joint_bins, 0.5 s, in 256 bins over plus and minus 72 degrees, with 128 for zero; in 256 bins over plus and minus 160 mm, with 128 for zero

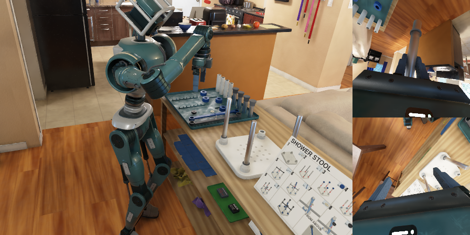R joints 104 43 -68 109 -69 115 -107, 376 -177 478, 0 0 -100, 0 100 0, 110. L joints -62 24 138 96 71 -103 -15, -171 678 465, 28 65 -71, -92 39 0, 24. Torso joints 493. Base. Camera 616 -1254 909, -26 84 -48, 95 32 4

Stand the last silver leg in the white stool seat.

128 128 128 128 128 128 128 255 128 128 128 128 128 128 128 0 128 133 120 98
